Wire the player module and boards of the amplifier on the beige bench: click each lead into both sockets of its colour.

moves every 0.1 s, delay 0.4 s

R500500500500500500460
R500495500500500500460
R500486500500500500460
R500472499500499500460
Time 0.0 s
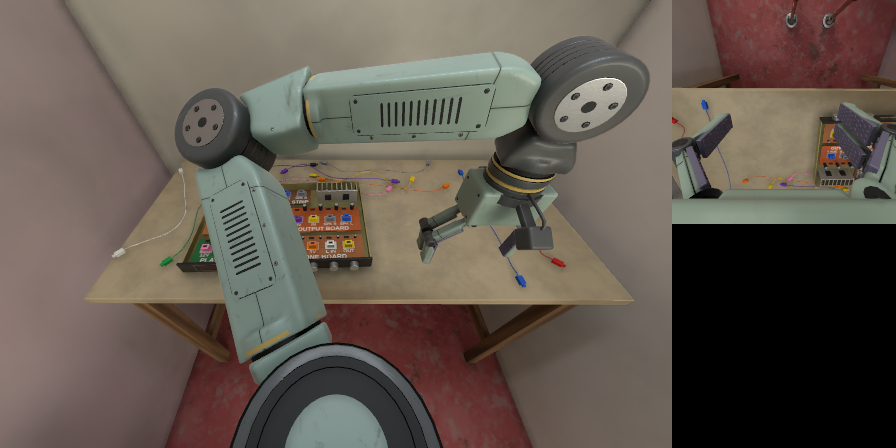C547 R551577313500600500400500500120e465537329

R500460498500497500460
R499452495499492500460
R497449492498485500460
R496452487497476500460
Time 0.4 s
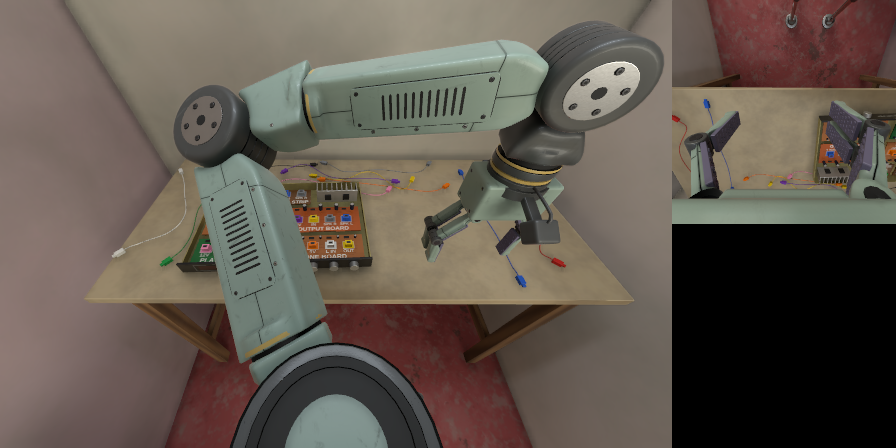C547 R551573313500600500400500500102e465536328

R495460483496468499460e497478483
R497473481494463498500e496493493
R500487481493460496500e494504500
R507496487492458494500e493510504
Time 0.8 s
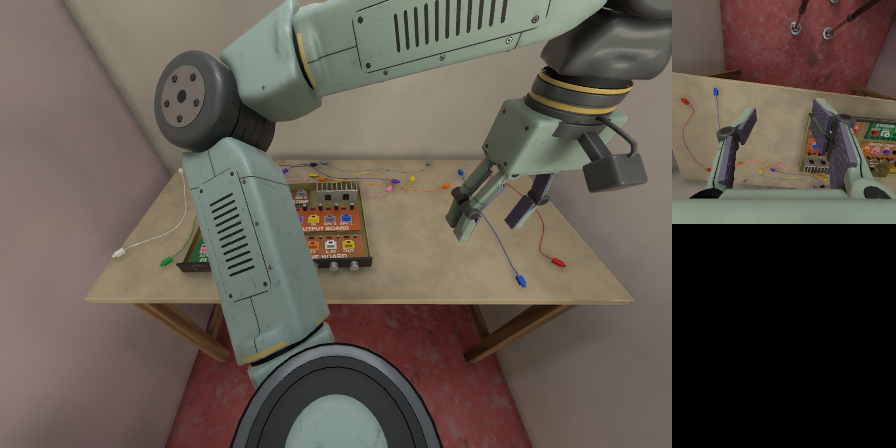C547 R550553310501600498401500484065e467526323

R514500495492458491500e494514507
R519501503492458489500e492517508
R520501507493458486500e488517505
R519501507495458484500e484517503
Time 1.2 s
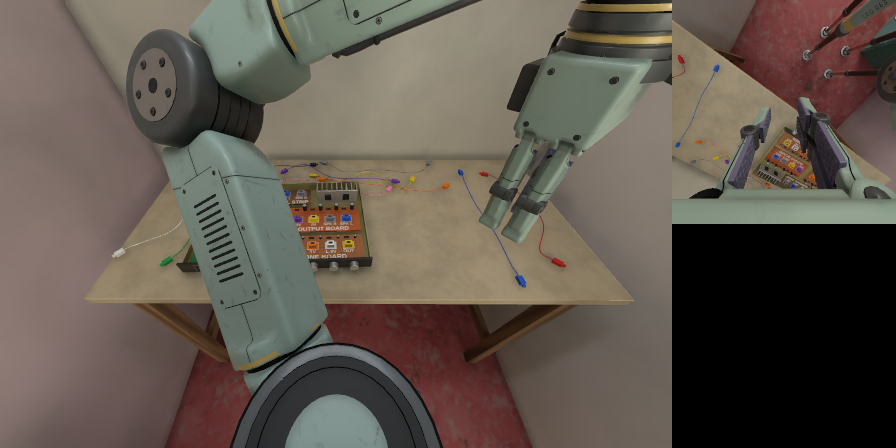C547 R550543302508599492424501435030e465521319

R518501507497458481500e483518501
R518502506500459480500e484514499
R518502505503460479500e488505495
R517502504506464481500e494497495
